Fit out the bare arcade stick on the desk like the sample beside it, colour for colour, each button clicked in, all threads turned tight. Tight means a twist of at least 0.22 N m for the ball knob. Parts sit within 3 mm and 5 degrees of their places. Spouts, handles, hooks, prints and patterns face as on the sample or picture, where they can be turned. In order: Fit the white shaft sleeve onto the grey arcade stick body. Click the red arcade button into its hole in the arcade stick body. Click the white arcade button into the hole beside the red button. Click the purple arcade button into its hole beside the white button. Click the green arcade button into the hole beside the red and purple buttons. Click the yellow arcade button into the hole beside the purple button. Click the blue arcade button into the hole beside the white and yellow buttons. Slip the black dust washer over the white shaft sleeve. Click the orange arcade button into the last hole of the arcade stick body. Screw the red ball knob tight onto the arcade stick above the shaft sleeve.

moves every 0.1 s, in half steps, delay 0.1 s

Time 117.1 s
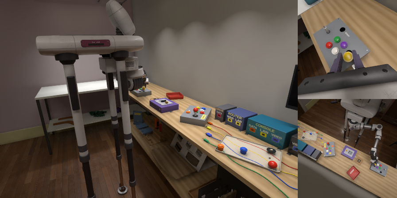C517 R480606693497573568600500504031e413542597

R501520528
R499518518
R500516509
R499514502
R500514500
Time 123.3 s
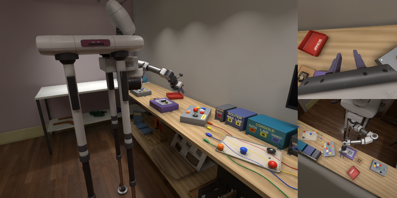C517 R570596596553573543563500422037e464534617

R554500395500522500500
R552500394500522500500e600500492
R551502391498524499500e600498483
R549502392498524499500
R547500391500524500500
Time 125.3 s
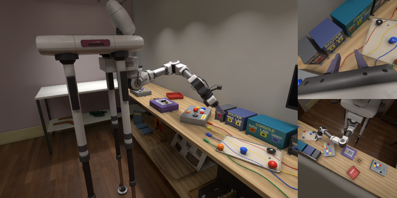C517 R611597481567573490485500401044e550539572

R517514384500524500500
R514520385498524499500e531522421
R511524386498522499500e527518417
R508530388498522499500
R505536389500524500500
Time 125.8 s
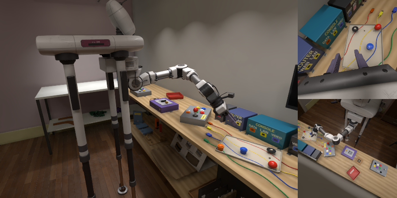C517 R615601450564573476465500406044e559544551

R503540397500524500500
R504540409500520500500
R503538440498512499500
R500532470498506499500
R502518492
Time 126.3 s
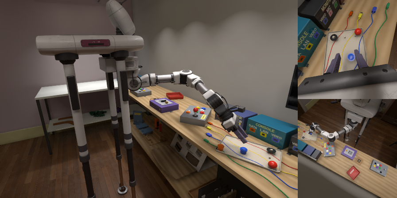C517 R616611426558574466449500414044e562552532

R501508498
hold
hold
hold
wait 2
R500508500
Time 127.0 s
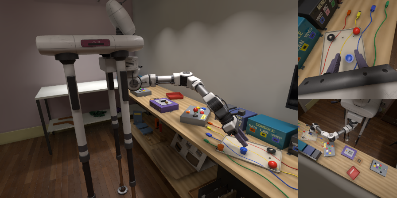C517 R616614425558573465448500414044e563554532

R500518500
R500528500
R500530500
R500528500
R500520500
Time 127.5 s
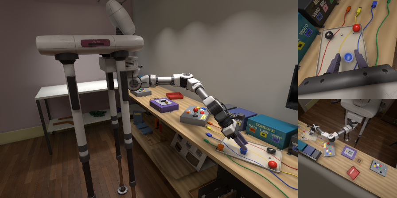C517 R616619425558573465448500414044e563557531

R500510500
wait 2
R500500500500500500460
R500500500500500500460
R500500500500500500460
hold
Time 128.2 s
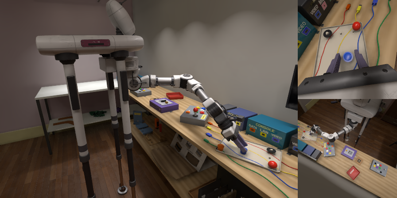C517 R617621425558573465448500414042e563559531

R500500500500500500465
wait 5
Re500508500
Re498538508
R500500500e495566509
Re492574511
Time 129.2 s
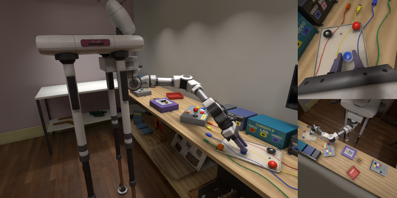C517 R616621425558573465448500414031e562562532

Re489572503
R501498498e486574501
Re482574495
Re480572491
R500490500e484550491
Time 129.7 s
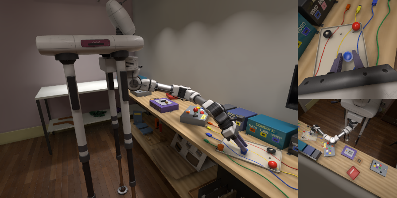C517 R616621425558574465448500415031e559581532

R500474500
R500454513501498498500
R499438540500492500500
R498436572500488500500
R497442594500484500500
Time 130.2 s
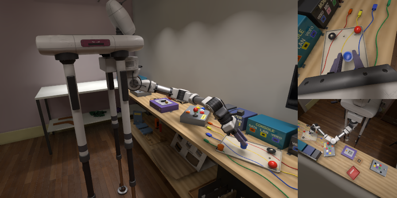C517 R616613428559573466450500413031e558584534

R496452605500482500500
R493460610500480500500
R491466613500480500500
R489470614499480502500
R486478615501480503500
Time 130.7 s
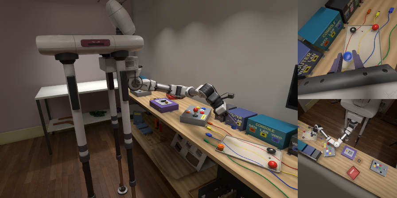C517 R615600455564573476464500407031e556582553

R483484616502480501500
R481490617502480501500
R478494617500480500500
R475498618500480500500
R475500618500480500500
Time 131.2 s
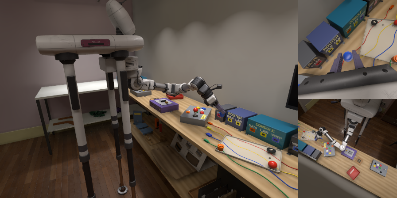C517 R610596485567573487481500402031e547584574

R474500616501480503500
R474502616501480503500
R472502616500480500500
R467502616500480500500
R466500614500480500500
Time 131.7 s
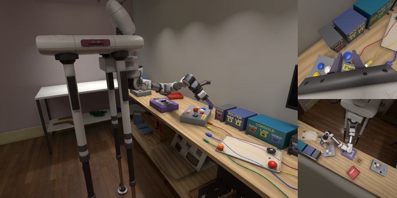C517 R603596512568573498497500400031e530588592

R465500613502480501500
R461500611502480501500
R458500612500480500500
R457500611500480500500e404522535
R455500610499480502500
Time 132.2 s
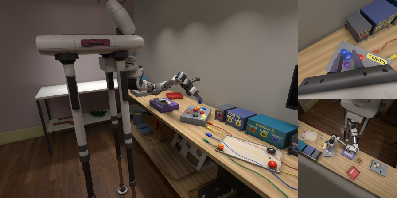C517 R592596544568573511516500401031e508591606

R451500608501480503500
R449500607502480501500
R446500605500482500500
R443500606500482500500
R441500605500480500500
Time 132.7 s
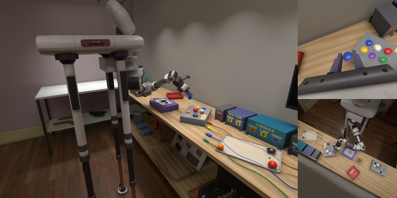C517 R579596572564573522533500405031e482596611

R441500602500480500500
R437500600500480500500
R434500598502480501500
R432500597502480501500
R430500596500480500500
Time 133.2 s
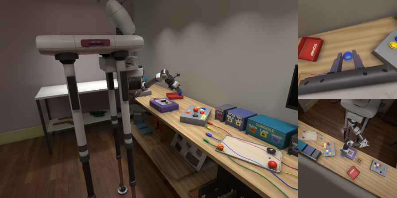C517 R563596599560573533548500412031e456599609

R428500595500480500500
R426500592500480500500
R424500591499480502500
R422500590500482500500
R420500589502482501500
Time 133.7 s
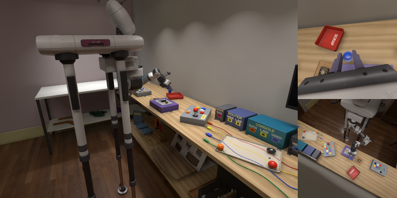C517 R543596623553573543563500422031e436601601

R417498587502480501500
R416498584500480500500
R416500584500480500500
R414502583500480500500
R414502583502480501500
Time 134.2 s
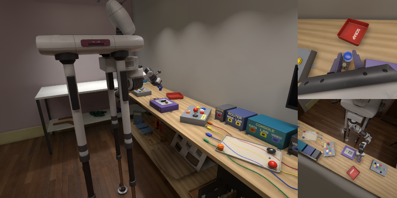C517 R522596645545573551575500434031e423601592

R414502581502480501500
R412504580499480502500
R408506578500480500500e485506481
R407508575500480500500e494518481
R407514572502480501500
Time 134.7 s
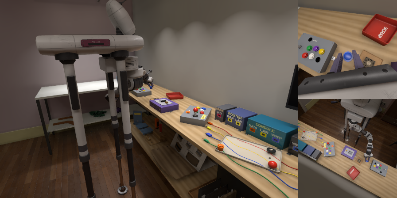C517 R499597666535573558585500448031e417601586

R406516570502482501500
R406518565500482500500
R411518561500482500500
R429520548500484500500e504512493
R454522530502490501500e508518493
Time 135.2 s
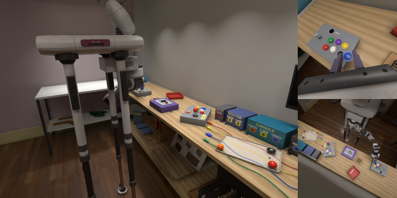C517 R475601683526573563593500463031e414602583

R479520514e507514495
hold
hold
hold
hold
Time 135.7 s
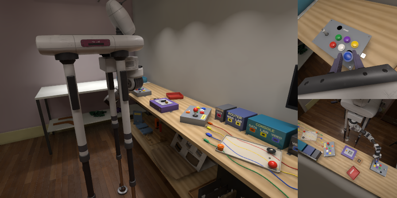C517 R468604687522573564594500467031e415605581

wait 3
R504508509
R507518520
R509524525
R510524524
R508520515500498500500
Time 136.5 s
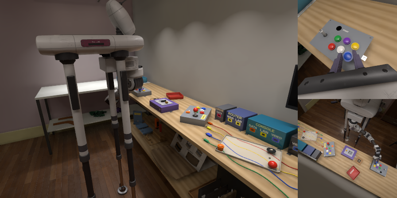C517 R470608691523573564594500467031e417605583

R503518506
R499516502
R499514502
R500508500
hold
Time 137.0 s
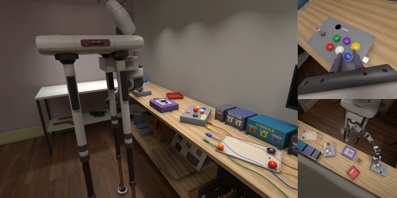C517 R470612692522573564595500468031e418607583

hold
hold
R500510500
R500520500
R500526500
R500524500
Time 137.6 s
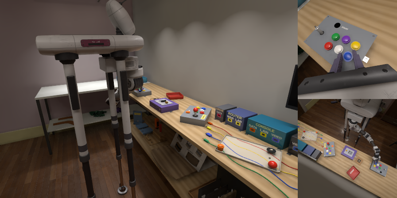C517 R470615692522573564595500468031e419608582

R500526500
R502536501
R502544501
R502550501
R502550501
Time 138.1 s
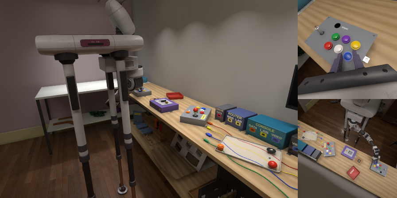C517 R470615692523570568595501467031e419610580

hold
hold
R502540501487500502500
R502528501
R500518500
R500510500
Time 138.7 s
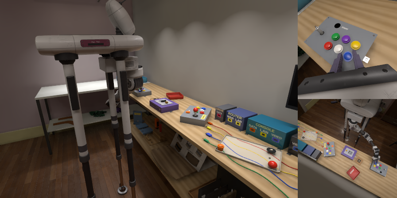C517 R470615692523571567595500467031e419611580

R500504500
R500498500496500500510
R500498500497500501506
hold
hold
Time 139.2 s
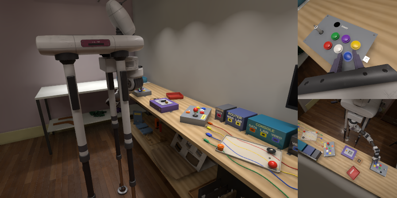C517 R470615692522573565595500467036e419609582

hold
hold
hold
hold
R504486497
R510468494
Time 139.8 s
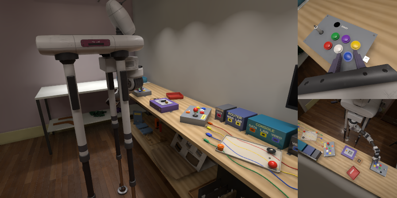C517 R470615692522573564595500467037e419609582

R532452483497502501500
R554446472495502502500
R573444462492504502500
R580446457492504502512
R587456452492504502500
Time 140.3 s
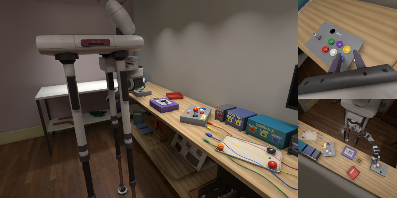C517 R480603687522576562594500466037e420603588

R593466450494502503500
R595474449494502503500
R595482449492504502500
R595488449492504502500
R598490448492504502500
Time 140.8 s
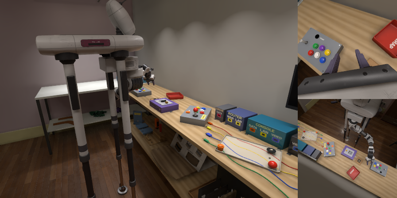C517 R504595674522580556593500463049e428596599

R593492450493504501500
R583496456495502502500
R561498467496502503500e529470527
R541498479497502501500e509462521
R516498491e497472510
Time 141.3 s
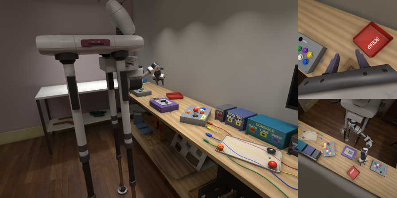C517 R526593663521583551592500461049e441590608

R506500497e499492502
hold
hold
hold
Re482470504
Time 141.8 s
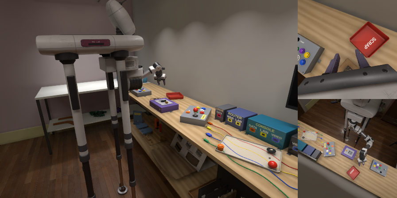C517 R529593662522584550592500461049e441587609

Re467438507
Re465426506
Re469422504
R500502500e470416502
R498502499e473416499
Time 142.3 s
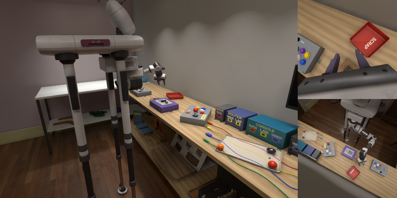C517 R529593662522584551592500461049e434573611

R498500499497502501500
hold
R500500500
R500502500
hold
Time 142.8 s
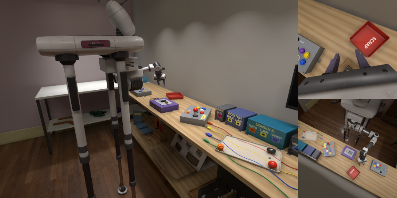C517 R528593662522584550592500460049e431562611

hold
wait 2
B500495500
B499488500
B499480500
B498473500
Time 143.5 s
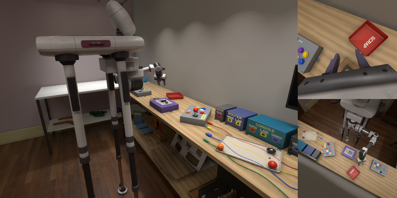C517 R529593659522584549592500460049e432563609

B498467500
B498462500
B498460500
B498460500
B498461500
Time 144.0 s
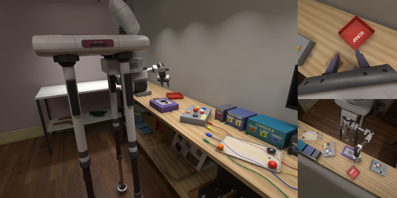C517 R536593644522584550592500460049e439563593

B498463500
B498468499
B498474499
B499481500
B500489501
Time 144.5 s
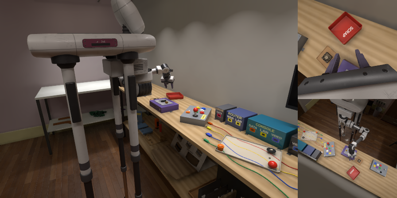C517 R544593626522584550592500460049e446563577

hold
R499502502
hold
hold
hold
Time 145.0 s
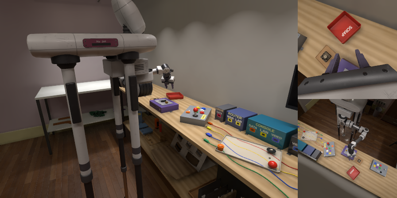C517 R545593625522584550592500460049e447563574

R509500487499502502500
R520498467499506502500
R536496442498512504500
R546494423497516505500
R556494408497518505500
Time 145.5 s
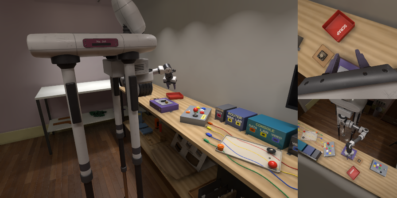C517 R548593619523585548590501456049e449562575

R559494402497518505500
R560496401496520507500
R558496400496520507500
R558498400496520507500
R558498400497520505500
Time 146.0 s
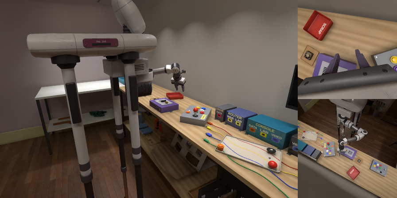C517 R565591592526587541580505440049e461558580

R558500400497520505500
R558500400496520507500
R557500399496520507500
R557500399494520506500
R557502399494520506500
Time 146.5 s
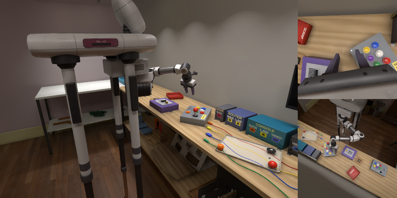C517 R579591568527590535569507428049e482553584

R557500399497520505500
R555500398497520505500
R555502398497520505500
R554502400496518507500e605494474
R554500400496520507500e604496467
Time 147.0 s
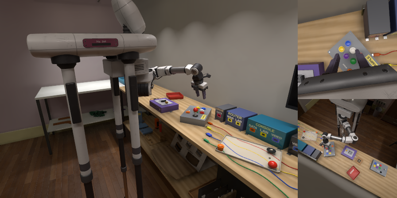C517 R595591539528592527553508416049e508549582

R553500397497520505500e600496463
R551500396497520505500
R553500397497520505500
R553500397494520506500
R551502396494520506500
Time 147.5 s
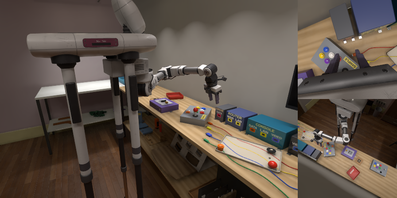C517 R608591515526594520539509408049e535548571

R550502398497520505500
R549500397497520505500
R550500395497520505500
R550500395497520505500e570506420
R550502395497520505500
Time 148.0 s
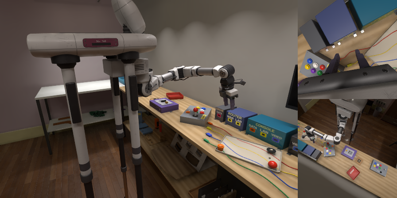C517 R622591486523597512520507402049e556546553

R549504397495520504500
R549508397495520504500
R547514396497520505500
R546522398497520505500
R545530399497520505500
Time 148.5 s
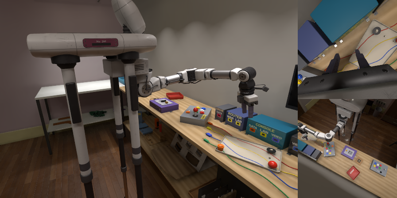C517 R635594459519598505502505400049e571548530

R544538401497520505500
R542546405495520504500
R540554408495520504500
R536558415497518505500
R531556426497516505500
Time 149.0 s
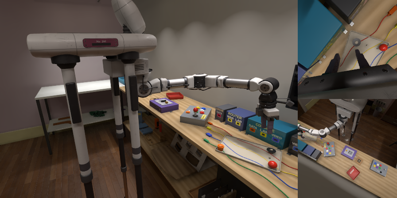C517 R646605434514599499484502401049e578553504

R521548452496512503500
R511538479
R506520497
R503508499
hold
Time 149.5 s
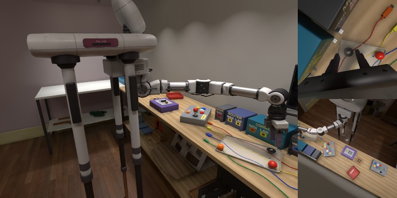C517 R650614425512599497477500403049e579558490

hold
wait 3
R494510499
R491524500
R493536501
R497540501
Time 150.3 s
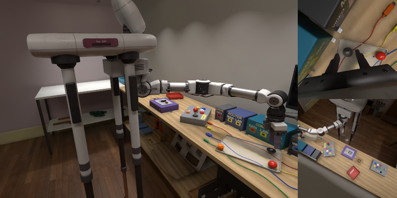C517 R649617425512599497477500403049e579560491

R499538502
R499530502
R500518500
hold
hold
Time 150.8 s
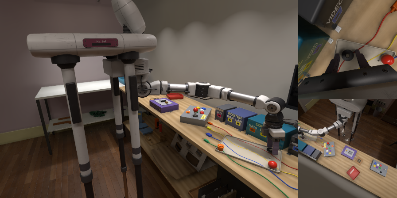C517 R649625425512599497477500403049e579564491

R500498500500500500492
hold
hold
hold
hold
R500500500500500500492
